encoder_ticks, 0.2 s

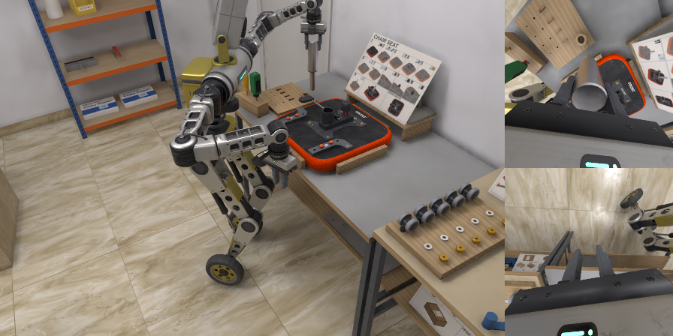R joints 84 85 -82 116 -89 92 -29, 355 -382 209, 1 1 -100, -87 49 0, 26. L joints 52 92 -25 107 100 -116 -76, 310 461 342, 0 0 -100, 100 -6 0, 50. Torso joints 403. Base. Camera 636 -1413 1127, -27 74 -62, 95 29 -7
3009,3015,1116,3370,1037,3090,1715,26,2643,3096,1766,3265,3183,728,1188,50,403,0,0,2048

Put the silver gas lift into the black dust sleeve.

2999,3019,1109,3372,1029,3075,1712,26,2649,3066,1777,3271,3171,712,1212,40,409,0,0,2048
